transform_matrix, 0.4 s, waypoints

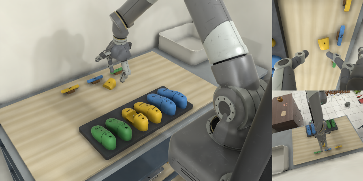R 688 -58 104, 13 -1 -99, 99 0 13, 58, tips 0 -42 176, 30 125 157, 0 39 178, -30 125 157. Base. Camera -168 576 781, 60 -54 -59, -64 -76 3
matrix: 0.002 0.991 0.132 0.688 1.000 -0.002 -0.006 -0.058 -0.005 0.132 -0.991 0.104; gripper: 0.058; thumb: 0.000 -0.042 0.176; index: 0.030 0.125 0.157; middle: 0.000 0.039 0.178; ring: -0.030 0.125 0.157
base: 0.000 0.000 0.000

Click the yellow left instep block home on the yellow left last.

matrix: -0.246 0.960 0.135 0.727 0.969 0.243 0.034 -0.049 0.000 0.139 -0.990 0.096; index: 0.030 0.125 0.156; middle: 0.000 0.040 0.178; ring: -0.030 0.126 0.156
